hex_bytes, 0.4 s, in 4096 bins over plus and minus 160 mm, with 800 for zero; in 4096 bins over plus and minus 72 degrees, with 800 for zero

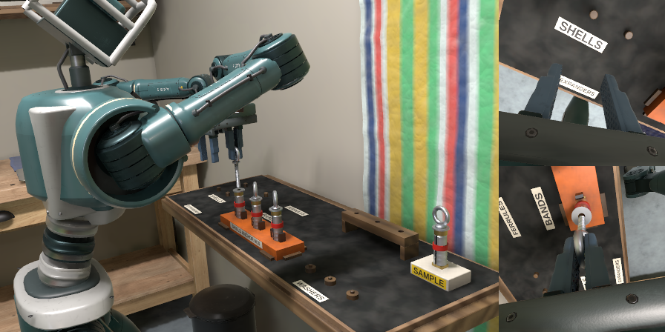R -57 283 1201, 0 100 1, -88 0 -47, 8. L -144 340 1427, 1 100 0, 68 -1 -73, 42. Base. Camera 484, -2 25 97, 100 8 0

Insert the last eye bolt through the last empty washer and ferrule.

7FE804861800800800F008008008008008008009E1800800800
